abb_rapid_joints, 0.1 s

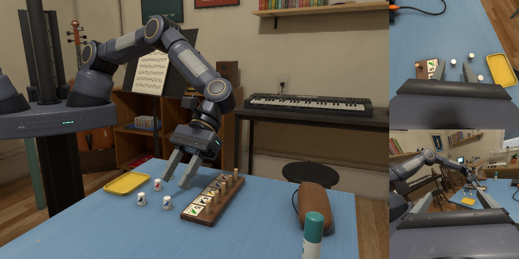R joints 21 31 4 117 71 72 38, 416 -92 276, 20 98 -7, 97 -20 -13, 110. L joints 23 70 2 45 28 61 76, 671 266 59, 29 -65 -71, -91 -41 0, 42. Torso joints 525. Camera 1209 86 329, -89 38 -27, 39 92 -2
T_ROB_R: MoveAbsJ [21.2,30.8,3.8,116.6,70.9,71.5,38.4], vmax, fine, tool0;
T_ROB_R: g_MoveTo 110.0;
T_ROB_L: MoveAbsJ [22.8,69.5,2.1,45.0,28.3,60.6,76.1], vmax, fine, tool0;
T_ROB_L: g_MoveTo 42.2;
Set_torso [524.7];

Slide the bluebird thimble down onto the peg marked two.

T_ROB_L: MoveAbsJ [22.7,71.1,2.1,43.6,28.2,60.7,75.8], vmax, fine, tool0;
